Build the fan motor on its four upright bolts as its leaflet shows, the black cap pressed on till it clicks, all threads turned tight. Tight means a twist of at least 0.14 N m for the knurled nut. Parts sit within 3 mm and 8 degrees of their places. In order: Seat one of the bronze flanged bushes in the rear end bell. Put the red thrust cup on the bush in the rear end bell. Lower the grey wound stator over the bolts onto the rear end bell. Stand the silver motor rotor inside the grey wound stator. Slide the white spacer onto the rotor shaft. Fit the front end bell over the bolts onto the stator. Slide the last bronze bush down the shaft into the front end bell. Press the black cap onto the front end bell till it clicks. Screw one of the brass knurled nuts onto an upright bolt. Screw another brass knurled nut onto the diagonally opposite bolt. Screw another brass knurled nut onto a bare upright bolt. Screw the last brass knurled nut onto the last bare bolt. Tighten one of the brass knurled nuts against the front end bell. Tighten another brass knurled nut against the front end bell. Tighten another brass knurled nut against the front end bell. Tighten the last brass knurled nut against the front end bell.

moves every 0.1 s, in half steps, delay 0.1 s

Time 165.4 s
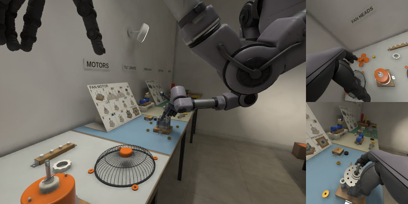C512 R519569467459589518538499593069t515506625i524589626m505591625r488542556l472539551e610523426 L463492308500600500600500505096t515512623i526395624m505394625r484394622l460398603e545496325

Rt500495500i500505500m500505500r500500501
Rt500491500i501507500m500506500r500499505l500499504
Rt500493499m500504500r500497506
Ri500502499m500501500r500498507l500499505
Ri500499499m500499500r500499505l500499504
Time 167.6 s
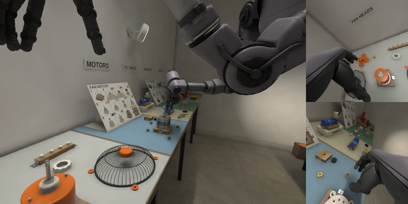C512 R528559488489599505537500593041t515519624i523575626m505575625r489540566l473537559e606511457 L463492308500600500600500505096t515512623i526395624m505394625r484394622l460398603e545496325

R512578532494500486500t500502501i500495500m500496501r500500501l500500501
R510562525497500489500t500506500i500496500m500497500r500500499l500500499
R505538515500500494500t502522495i499489498m500490497r500500497l500500497
R502518507500500497500t500501500i500499500m500499500r500500501l500499500
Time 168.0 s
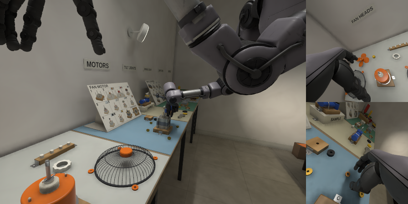C512 R530575495499600500537500593034t515523624i523571625m505572625r489540566l473538560e601513454 L463492308500600500600500505096t515512623i526395624m505394625r484394622l460398603e545496325

R501506501t500492501i500503500r500500502l500500501
Rm500505502r500500502l500500502
hold
R499502501
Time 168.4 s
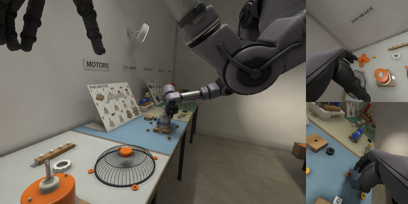C512 R531578496500600500537500593032t515524624i523570625m505571625r489540566l473537559e600514453 L463492308500600500600500505096t515512623i526395624m505394625r484394622l460398603e545496325

R494510510
R488522519
R488528519
R494530510t500502500m500498500
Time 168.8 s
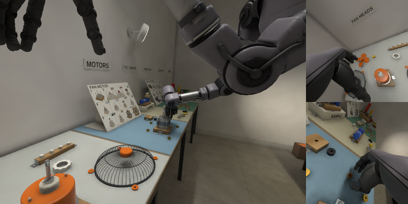C512 R530580498500600500537500593034t515522624i523571625m505571625r489540566l473537559e598514453 L463492308500600500600500505096t515512623i526395624m505394625r484394622l460398603e545496325

R497528503t500501500m500499500
R500524500t500505499i500499500m500497499r500500499
R500516500t500501500i500500501m500498500
Rt500502500i500497500
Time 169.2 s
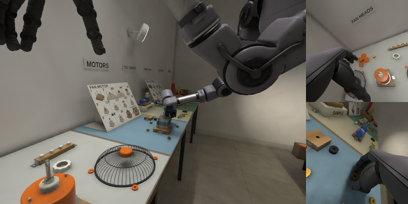C512 R529586499500600500537500593032t515524624i523571625m505570625r489540566l473537559e595516450 L463492308500600500600500505096t515512623i526395624m505394625r484394622l460398603e545496325

Rt500504500i500498500m500498500l500500499
Rt500499501m500499500r500500501l500500501
Rt500502500i500496500m500496500l500500501
Rt500503500i500496500m500495500l500500501
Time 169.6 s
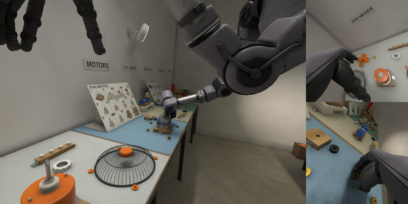C512 R529587499500600500537500593026t515527624i522569625m505568625r489540565l473538559e594516450 L463492308500600500600500505096t515512623i526395624m505394625r484394622l460398603e545496325

Rt500505500i500495500m500495500
Ri500495500m500495500l500500499
Rt500504500i500495500m500495500
Rt500504500i500495500m500495500
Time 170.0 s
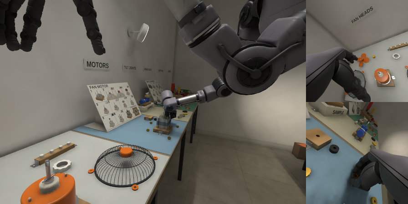C512 R529587499500600500537500593018t515530624i522563625m505562625r489540566l473537560e594516450 L463492308500600500600500505096t515512623i526395624m505394625r484394622l460398603e545496325

Rt499500500i500495500m500500499
Rt500503499i500499500m500498499
Rt501510497i500497499m500495498r500500498l500500499
Rt502515496i500496498m500493498r500500497l500500497
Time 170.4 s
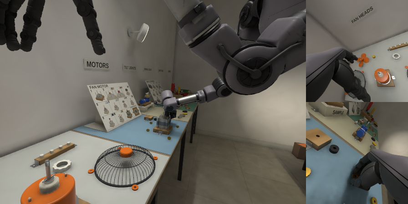C512 R529587499500600500537500593015t515530625i522560626m505560625r489540566l473537559e594516450 L463492308500600500600500505096t515512623i526395624m505394625r484394622l460398603e545496325

Rt501513496i500495498
Ri500494498m500493497r500500497
Rr500500497l500500498
Rl500500498
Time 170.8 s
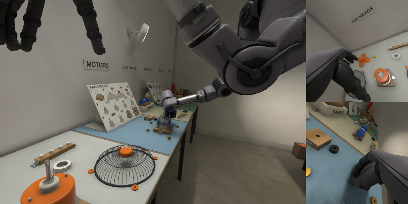C512 R529587499500600500537500593013t515532624i522560625m505560626r489540563l473537556e594516450 L463492308500600500600500505096t515512623i526395624m505394625r484394622l460398603e545496325

Rr500500497l500500498
Rl500501498
R500498500r500501497l500501498
R500484500500498500500
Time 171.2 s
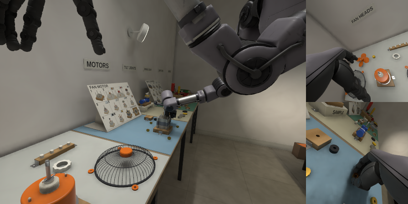C512 R529587499500600500537500593013t515532624i522560625m505560626r489540559l473538554e594516450 L463492308500600500600500505096t515512623i526395624m505394625r484394622l460398603e545496325

R498466496r500501498l500501498
R496450483500492500500
R492438466500484500500
R490430454500478500500t501512497m500492497r500501499l500501499
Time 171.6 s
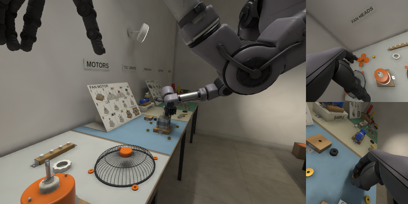C512 R528580498500600500534500594013t515532624i522560625m505560626r488541557l472539552e597515452 L463492308500600500600500505096t515512623i526395624m505394625r484394622l460398603e545496325

R487426448500476500500t501514496i499493498m500491496
R485424444500476500500t502516495i499492497r500501499
R487424443499474499500t502517495m500491496
R487430440499474499500
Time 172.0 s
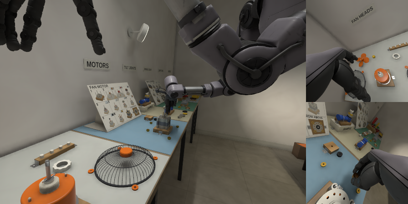C512 R525562485500600501515499599012t515532624i522559625m505559625r488542556l472540551e604514453 L463492308500600500600500505096t515512623i526395624m505394625r484394622l460398603e545496325

R484436437500472500500
R484452437499472501500
R487470440497472500500
R490488454499478499500
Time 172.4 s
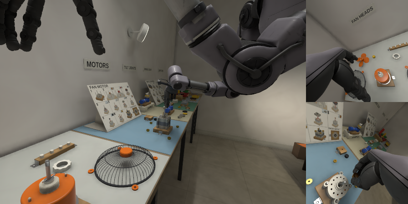C512 R522550472499600500494500600012t515532624i522559625m505559625r488543556l472540551e605516448 L463492308500600500600500505096t515512623i526395624m505394625r484394622l460398603e545496325

R493498469500486500500t501512497i500495499m500493497r500501500
R495502485
R498502496
Rt501512496
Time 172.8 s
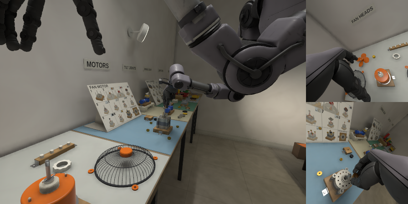C512 R521549466500600500485500599013t515532625i522559625m505559625r488543556l472540551e605520441 L463492308500600500600500505096t515512623i526395624m505394625r484394622l460398603e545496325

hold
hold
hold
hold
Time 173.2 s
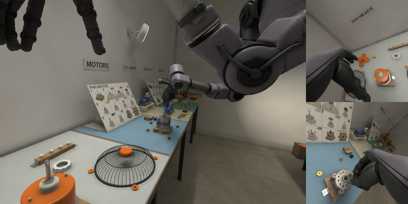C512 R521549466500600500485500599012t515532624i522559625m505559625r488543556l472540551e605520441 L463492308500600500600500505096t515512623i526395624m505394625r484394622l460398603e545496325

R500502500
hold
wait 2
R493504505501500499500
R485508508
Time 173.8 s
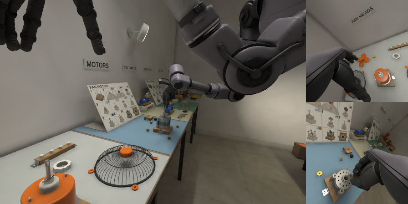C512 R521549466500600500485500599012t515532624i522559625m505559625r488543556l472540551e605520441 L463492308500600500600500505096t515512623i526395624m505394625r484394622l460398603e545496325

R485512508503500500500
R492512503
R500514500
R500514500
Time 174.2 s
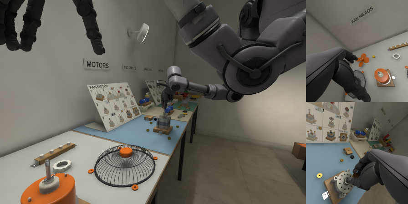C512 R518552467500600502485498599012t515532624i522559625m505559625r488543556l472540551e603520439 L463492308500600500600500505096t515512623i526395624m505394625r484394622l460398603e545496325

R500520500
R500524500
R500528500
R500528500
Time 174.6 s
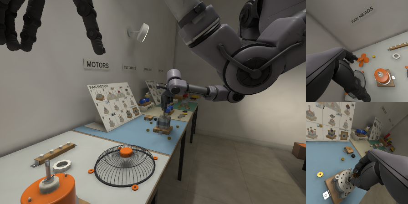C512 R518556467500600502485498599012t515532624i522559625m505559625r488543556l472540551e603521438 L463492308500600500600500505096t515512623i526395624m505394625r484394622l460398603e545496325

R500528500
R500526500
R500516500
hold
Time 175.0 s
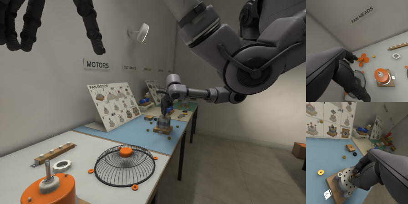C512 R518562467500600502485498599012t515532624i522559625m505559625r488543556l472540551e604521436 L463492308500600500600500505096t515512623i526395624m505394625r484394622l460398603e545496325

hold
Rt501509498i500496499m500495498
Rt500503499i500499499m500498499
Rt500499500i500501500m500501500
hold
Ri500501500m500501500
Rt500499500i500501500m500501500
Rt500497500i500503500m500503500
Rt500495500i501506500m500506500r500499503l500499502
Rt500496500i500505500r500497506l501498505
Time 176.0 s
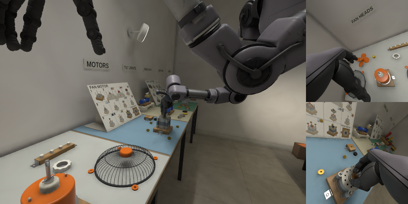C512 R518562467500600502485498599019t515529624i522563625m505563626r488543556l472540551e604521436 L463492308500600500600500505096t515512623i526395624m505394625r484394622l460398603e545496325

Rt500499500m500503500r500497507l501498506
Rt500501500r500498506l500499505
R501494499500500503500r500500504l500500504
R500488497502500504500r500500503
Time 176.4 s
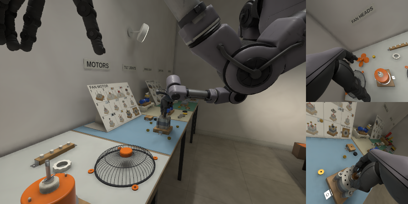C512 R518562467500600502485498599026t515527624i522567626m505567626r489540564l473538557e604521436 L463492308500600500600500505096t515512623i526395624m505394625r484394622l460398603e545496325

R500488497503500505500
R500490497500500506500
R500494500500500503500
hold
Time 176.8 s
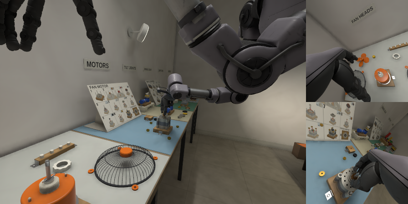C512 R518560467496600503485497599025t515527624i522567626m505567626r489540566l473538559e606521436 L463492308500600500600500505096t515512623i526395624m505394625r484394622l460398603e545496325

R500500500i500499500
Rt500502500i500498500m500497500
Rt500505500i499494500m500494500
Rt500505500
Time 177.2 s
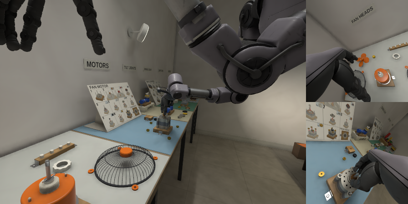C512 R518560467496600503485496599023t515528624i522566626m505565626r489540566l473538559e606521436 L463492308500600500600500505096t515512623i526395624m505394625r484394622l460398603e545496325

Rt500505500i499494500m500494500
Rt500504500
Rt500504499i500497499m500497499
Rt501513496i499493498m500493497r500500498l500500498
